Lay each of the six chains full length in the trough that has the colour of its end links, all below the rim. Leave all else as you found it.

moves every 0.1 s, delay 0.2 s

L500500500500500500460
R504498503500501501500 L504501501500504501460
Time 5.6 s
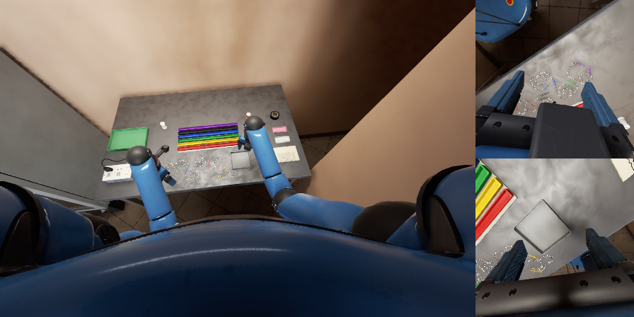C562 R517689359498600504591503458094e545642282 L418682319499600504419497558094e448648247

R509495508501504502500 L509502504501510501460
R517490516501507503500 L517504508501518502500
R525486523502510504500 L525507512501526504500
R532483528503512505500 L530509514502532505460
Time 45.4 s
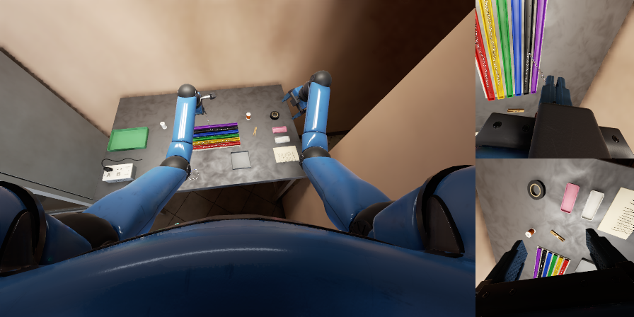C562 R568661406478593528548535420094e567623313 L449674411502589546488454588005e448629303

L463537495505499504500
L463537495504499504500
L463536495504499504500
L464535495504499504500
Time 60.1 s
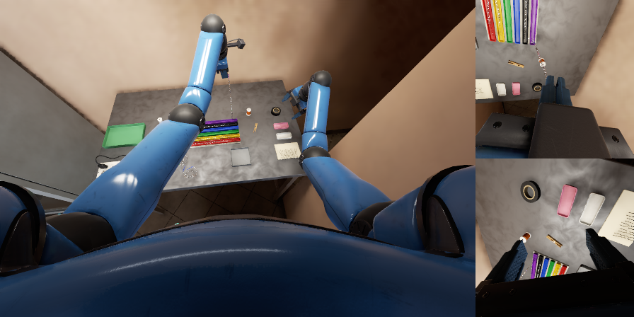C562 R568661406478593528548535420094e567623313 L484628422508595532487470594005e465594328

L468532496504499501500
L466536496504499501500
L464537495504499502500
L463537495505500502500
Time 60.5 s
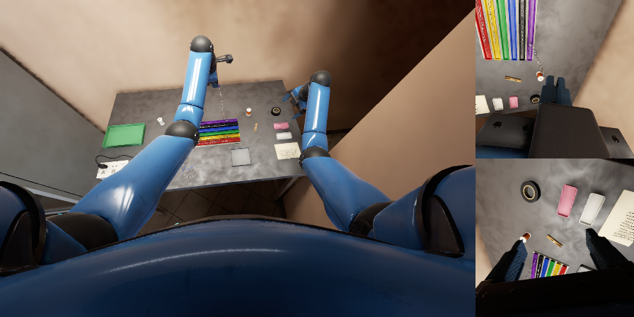C562 R568661406478593528548535420094e567623313 L471642421506593537486464592005e458607322

L463537495505500502500
L462537495504499502500
L462537496504499503500
L462537496504499503500
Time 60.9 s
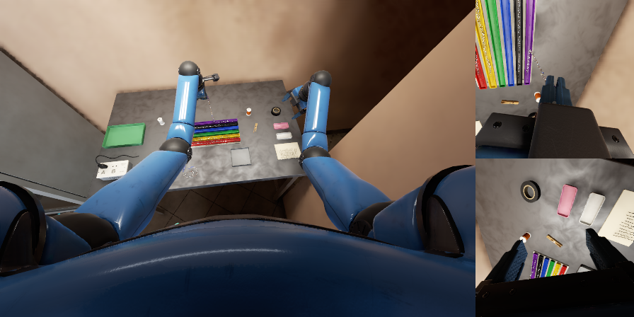C562 R568661406478593528548535420094e567623313 L455658418503590543487458590005e450618314

L463537495504499503500
L463537495505499503500
L462537495505499504500
L462537495504499504500
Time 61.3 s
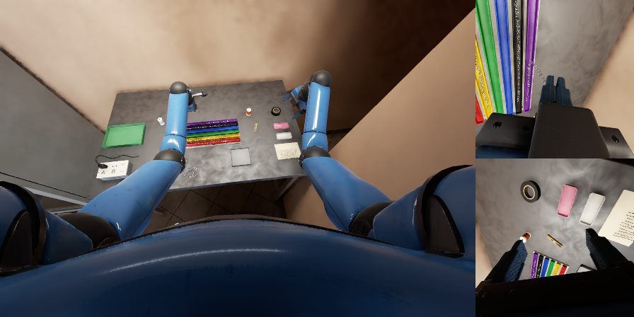C562 R568661406478593528548535420094e567623313 L438675417499588548488452587005e444624308

L464536495504499504500
L465535494504499504500
L466531494503499504500
L470524495503499503500
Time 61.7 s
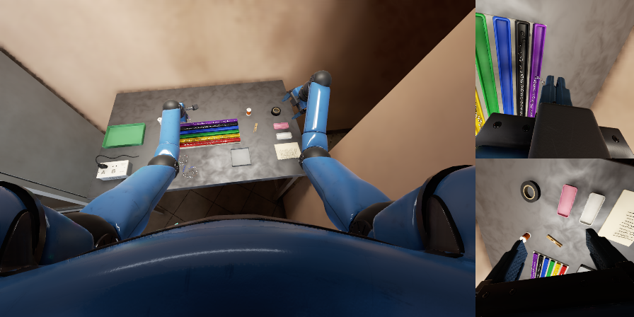C562 R568661406478593528548535420094e567623313 L422691414493584553490446584005e439626306

L478516496502499502500
L485511496501500502500
L493505497
hold
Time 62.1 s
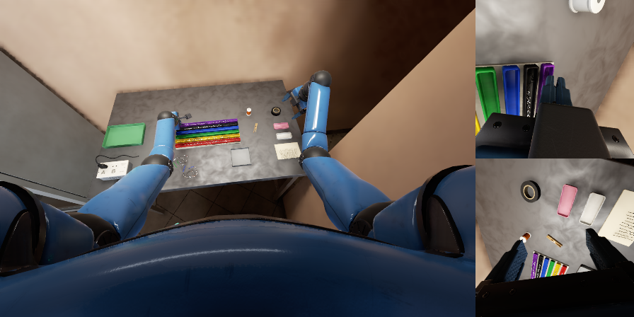C562 R568661406478593528548535420094e567623313 L411700412489582556491443582005e435625306

hold
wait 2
L500499500500500500510
L500499500500500500508
hold
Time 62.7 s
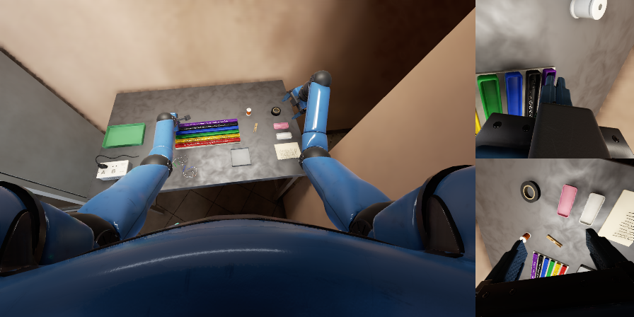C562 R568661406478593528548535420094e567623313 L411700412489582556491443582005e434625306

hold
hold
hold
hold
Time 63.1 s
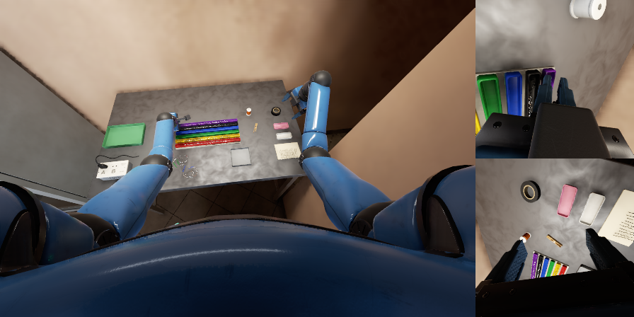C562 R568661406478593528548535420094e567623313 L411700412489582556491443582013e434625306

hold
L500491496499503502503
L500482491496506505500
L501478478494510508500
L501476465492513511500
L501481452490516513500
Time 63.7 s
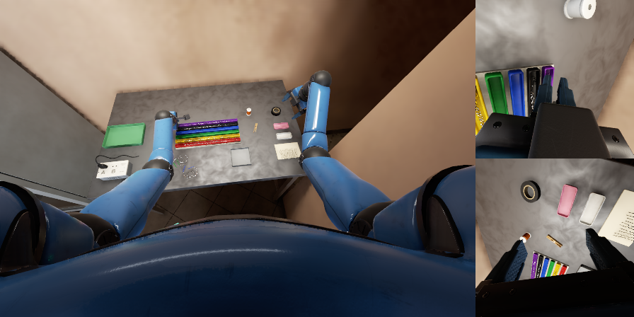C562 R568661406478594528548535420094e567623313 L411694407488584553503447585016e436630300

L502487444488518513500
L502495440487518513500
L502501440487518512500
L503507439486519511500
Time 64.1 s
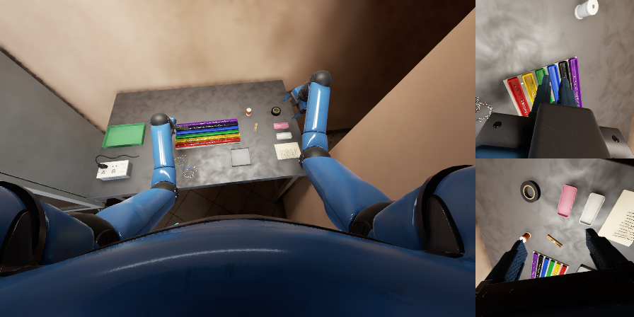C562 R568661406478593528548535420094e567623313 L412687384483589542534465588016e440641282

L502510440486519510500
L502513445487517509500
L501514453488515508500
L501512465491512505500
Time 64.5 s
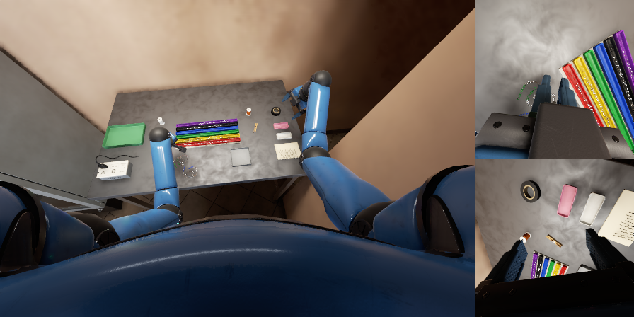C562 R568661406478593528548535420094e567623313 L413691359479593529561489579016e444647265

L501510477494508503500
L500506489496504502500
L500502497
L500500500
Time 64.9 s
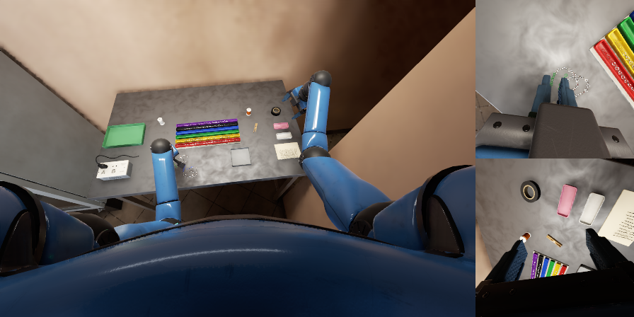C562 R568661406478593528548535420094e567623313 L413695348477595523571500571016e446648257

hold
L500501500
L498513501
L496527503
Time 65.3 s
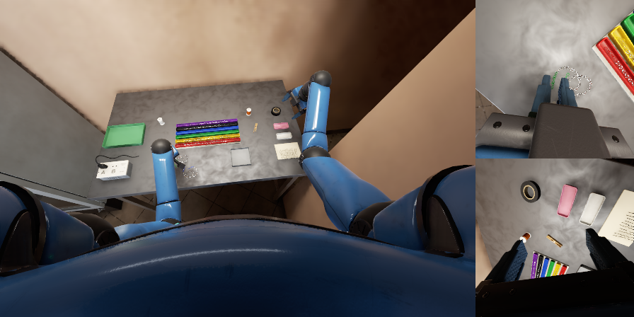C562 R568661406478593528548535420094e567623313 L413696348477595522571501571016e446648257

L496527503
L498519502
L500511500
L501506499
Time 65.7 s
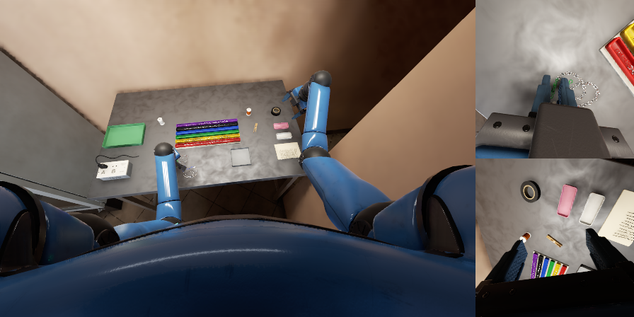C562 R568661406478593528548535420094e567623313 L412706349477595522571501571016e445648258

L506503493
L511502487500502500500
L510501489
L505501494500501499490
